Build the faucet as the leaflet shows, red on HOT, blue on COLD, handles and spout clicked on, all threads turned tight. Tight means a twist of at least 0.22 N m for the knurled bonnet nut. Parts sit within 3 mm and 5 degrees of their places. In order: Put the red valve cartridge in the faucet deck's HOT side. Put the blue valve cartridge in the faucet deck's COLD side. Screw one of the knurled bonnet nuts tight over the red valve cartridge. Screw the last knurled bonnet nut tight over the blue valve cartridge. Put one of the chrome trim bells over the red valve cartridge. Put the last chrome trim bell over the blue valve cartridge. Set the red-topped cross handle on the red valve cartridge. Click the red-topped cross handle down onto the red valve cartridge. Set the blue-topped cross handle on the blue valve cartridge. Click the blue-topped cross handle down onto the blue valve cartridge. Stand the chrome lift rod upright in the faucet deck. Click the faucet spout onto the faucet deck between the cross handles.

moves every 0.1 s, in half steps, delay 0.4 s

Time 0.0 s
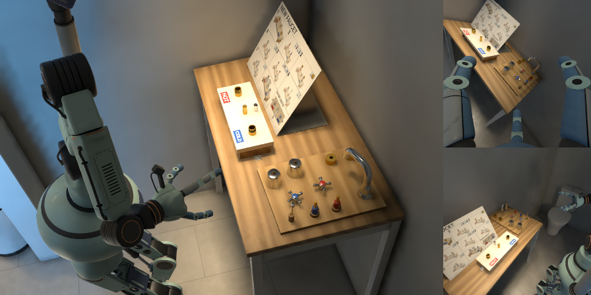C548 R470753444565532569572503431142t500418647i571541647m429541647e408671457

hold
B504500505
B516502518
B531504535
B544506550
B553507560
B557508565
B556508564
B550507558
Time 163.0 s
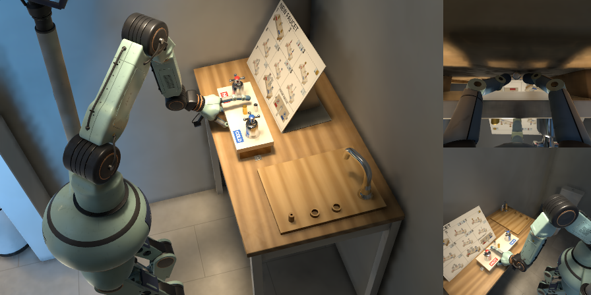C548 R491824579578559519508460591064t500481647i517510647m430541647e434704541

hold
hold
R501504498
R502508496
hold
R500502500
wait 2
Rt500503500i498499500
hold
Rt500503500
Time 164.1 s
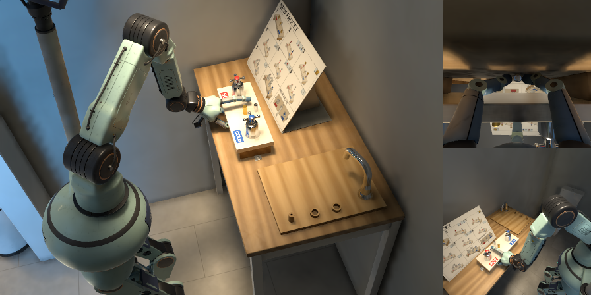C548 R491825578578559519508460591064t500481647i517510647m430541647e435705542

R500500500t500502500i498499500
Ri497498500
hold
Ri497498499
Ri496497499
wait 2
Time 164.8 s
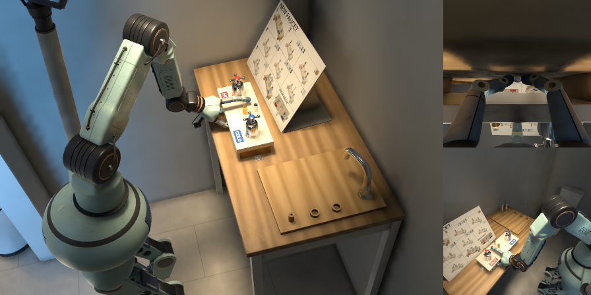C548 R491826578578559519508460591060t500484647i514508647m430541647e435705542

R492498499t500502499
R483494494
R475494493
R470496493
R467498492
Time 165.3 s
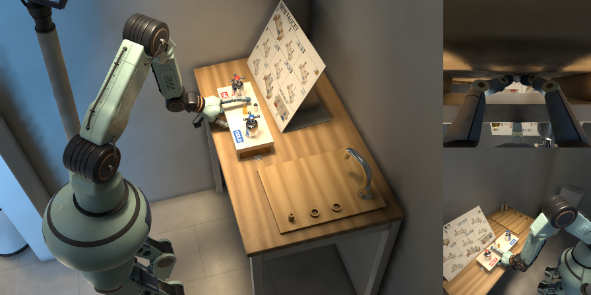C548 R491826578578559519508460591059t500484647i512507647m430541647e435705542

R465498491
R463498490
R465496491
R467494492
R468490492
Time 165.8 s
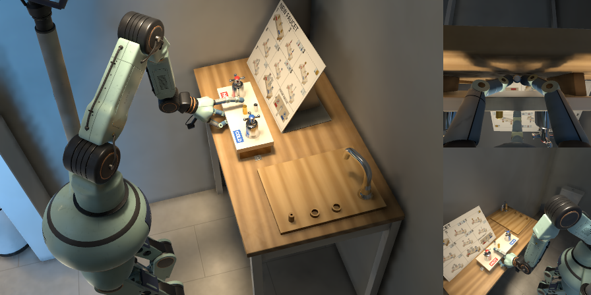C548 R484825577578559520508460591059t500484647i512508647m430541647e431703542

R470486493
R477484492
R488490497t500499501
hold
R500500500t500499500
